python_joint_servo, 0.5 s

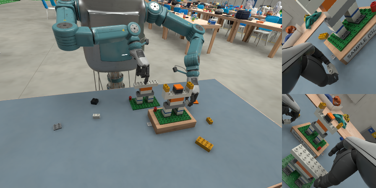R joints 85 2 -90 106 41 -95 91, 422 85 171, 1 0 -100, 99 16 1, 50, tips 15 1 125, 15 88 125, 6 44 74. L joints 53 65 -69 103 43 -45 43, 510 331 46, 1 0 -100, -99 13 -1, 14, tips 15 -28 124, 15 -68 125, 6 -45 63. Torso joints 321. Base. Camera 1036 -114 524, -78 25 -57, 27 96 6
right.servo_j([1.479, 0.042, -1.572, 1.851, 0.716, -1.652, 1.597])
right.gripper.move(0.050)
right.move_thumb(0.015, 0.001, 0.125)
right.move_index(0.015, 0.088, 0.125)
right.move_middle(0.006, 0.044, 0.074)
left.servo_j([0.925, 1.127, -1.208, 1.790, 0.749, -0.778, 0.752])
left.gripper.move(0.014)
left.move_thumb(0.015, -0.028, 0.124)
left.move_index(0.015, -0.068, 0.125)
left.move_middle(0.006, -0.045, 0.063)
torso.move(0.321)
base.move(0.000, 0.000, 0.000)

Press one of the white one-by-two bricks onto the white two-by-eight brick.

right.servo_j([1.478, 0.397, -1.639, 2.012, 0.727, -1.265, 1.232])
right.gripper.move(0.030)
right.move_thumb(0.015, 0.014, 0.125)
right.move_index(0.015, 0.076, 0.125)
left.servo_j([1.027, 1.132, -1.173, 2.160, 0.686, -1.172, 1.044])
left.gripper.move(0.000)
left.move_thumb(0.017, -0.048, 0.118)
left.move_index(0.018, -0.048, 0.118)
